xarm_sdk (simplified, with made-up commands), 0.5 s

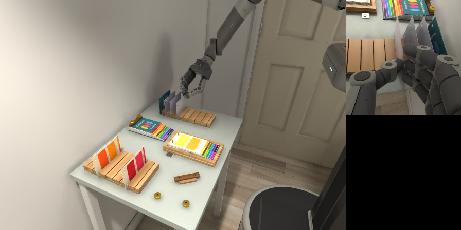R 681 -94 99, 31 66 -69, 95 -26 17, 0, tips 0 -11 176, 30 8 178, 0 10 179, -30 8 178. Base. Camera 369 869 599, 32 -79 -53, -93 -37 -1
arm.set_servo_cartesian([681.0, -93.8, 98.9, 166.1, -45.0, 84.5])
arm.set_gripper_position(0)
arm.move_thumb(0.0, -11.0, 176.3)
arm.move_index(30.3, 8.0, 177.8)
arm.move_middle(0.0, 10.1, 178.8)
arm.move_ring(-30.3, 8.0, 177.7)
base.move(0.0, 0.0, 0.0)

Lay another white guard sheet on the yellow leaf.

arm.set_servo_cartesian([681.3, -94.0, 116.0, 166.1, -45.0, 84.5])
arm.move_thumb(0.0, 8.6, 165.6)
arm.move_index(30.3, -0.3, 173.6)
arm.move_middle(0.0, -3.9, 171.8)
arm.move_ring(-30.3, -0.4, 173.5)
